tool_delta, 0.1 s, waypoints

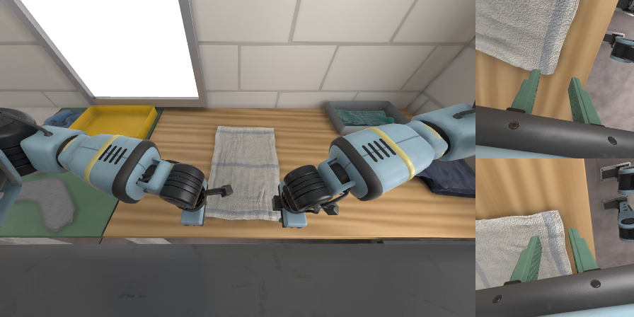R 137 489 171, 1 99 11, -3 11 -99, 37. L -110 491 177, 0 99 12, -2 12 -99, 38. Base. Head 0 52. Camera 1371, 0 79 62, 100 0 0

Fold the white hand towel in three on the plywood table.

R500505540503499498500 L500495541502500499500 B501500500 E501499
